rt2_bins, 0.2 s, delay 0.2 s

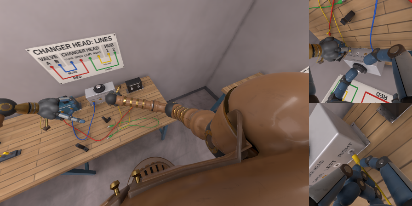R 796 41 53, 67 0 -75, -74 0 -67, 0, tips 0 28 137, 11 0 177, 0 -23 93, -11 0 178. L 678 297 212, 26 -56 -79, -33 71 -62, 26, tips 0 23 163, 146 0 157, 0 -23 163, -146 0 157. Base. Camera 103 -29 809, 52 -26 -81, -44 -90 0

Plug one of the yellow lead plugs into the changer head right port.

0 128 128 128 128 128 128 255 128 128 130 123 127 125 128 128 128 131 126 125 128 128 128 128 128 128 220 128 128 128 128 128 128 128 128 128 128 128 128 128 128 128
